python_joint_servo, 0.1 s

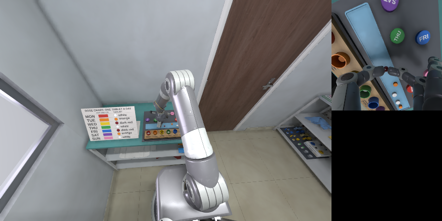R joints -10 51 6 101 -26 29 49, 615 126 54, 9 -4 -100, 89 -45 9, 6, tips 0 -18 158, 30 112 167, 0 12 160, -30 111 167. Torso joints 875. Base. Camera 18 150 921, 65 -6 -76, -10 -100 0
arm.servo_j([-0.169, 0.888, 0.104, 1.758, -0.457, 0.513, 0.858])
arm.gripper.move(0.006)
arm.move_thumb(0.000, -0.018, 0.158)
arm.move_index(0.030, 0.112, 0.167)
arm.move_middle(0.000, 0.012, 0.160)
arm.move_ring(-0.030, 0.111, 0.167)
torso.move(0.875)
base.move(0.000, 0.000, 0.000)

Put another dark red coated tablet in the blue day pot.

arm.servo_j([-0.125, 0.803, 0.109, 1.865, -0.452, 0.488, 0.835])
arm.gripper.move(0.000)
arm.move_thumb(0.000, -0.014, 0.156)
arm.move_index(0.030, 0.109, 0.169)
arm.move_middle(0.000, 0.008, 0.157)
arm.move_ring(-0.030, 0.103, 0.172)
